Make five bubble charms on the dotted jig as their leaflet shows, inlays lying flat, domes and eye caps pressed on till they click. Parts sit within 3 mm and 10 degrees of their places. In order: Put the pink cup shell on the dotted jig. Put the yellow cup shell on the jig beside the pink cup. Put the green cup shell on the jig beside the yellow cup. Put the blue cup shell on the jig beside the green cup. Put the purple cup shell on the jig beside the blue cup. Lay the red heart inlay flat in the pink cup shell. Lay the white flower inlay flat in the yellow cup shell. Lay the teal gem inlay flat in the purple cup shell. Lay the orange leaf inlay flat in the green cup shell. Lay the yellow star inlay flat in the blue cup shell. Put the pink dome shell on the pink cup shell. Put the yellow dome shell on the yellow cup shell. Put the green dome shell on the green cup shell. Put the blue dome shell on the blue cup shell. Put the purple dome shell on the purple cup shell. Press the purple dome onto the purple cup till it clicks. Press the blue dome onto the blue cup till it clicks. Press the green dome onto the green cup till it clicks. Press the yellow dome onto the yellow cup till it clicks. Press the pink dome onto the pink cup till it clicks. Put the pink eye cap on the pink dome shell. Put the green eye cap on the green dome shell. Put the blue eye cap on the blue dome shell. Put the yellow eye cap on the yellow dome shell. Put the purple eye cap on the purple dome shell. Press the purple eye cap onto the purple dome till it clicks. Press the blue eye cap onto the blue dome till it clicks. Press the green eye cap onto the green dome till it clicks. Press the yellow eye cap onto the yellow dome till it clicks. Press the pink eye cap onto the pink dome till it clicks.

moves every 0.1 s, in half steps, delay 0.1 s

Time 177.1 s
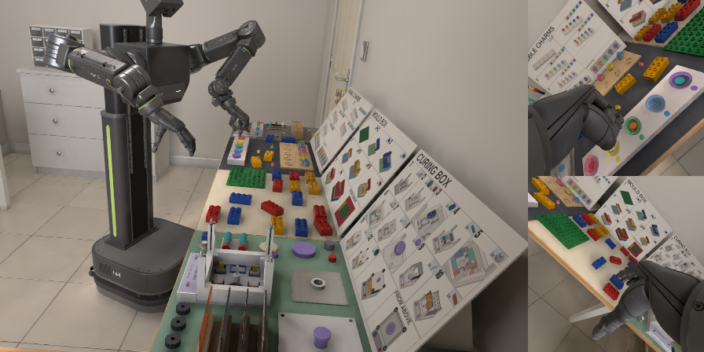C521 R444584509500600500600500506081t513490603i518589604m503590605r489590602l476588586e360531546 L483608642500600499401500514000t518463567i514460605m505464563r491466556l482468550e487515696

hold
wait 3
Lt500500502i500497501
Lt499501515i499485503
Lt497516532i498468503
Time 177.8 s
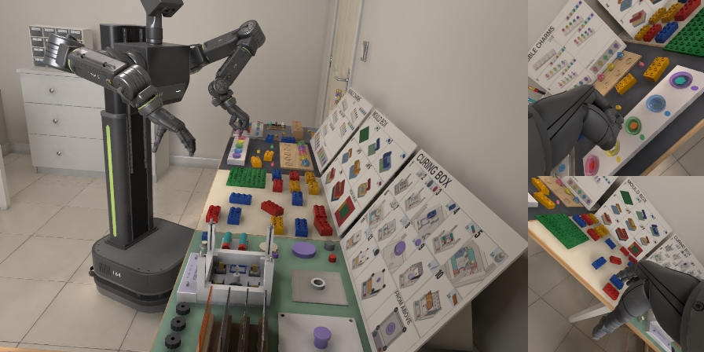C521 R445584509500600500600500506081t513490603i518589604m503590605r489590602l476588586e360531546 L483608642500600500401500514000t518463569i514458605m505464563r491466556l482468550e487515696

Lt495536533i498459499
Lt496544520i499465496
Ll501499500
hold
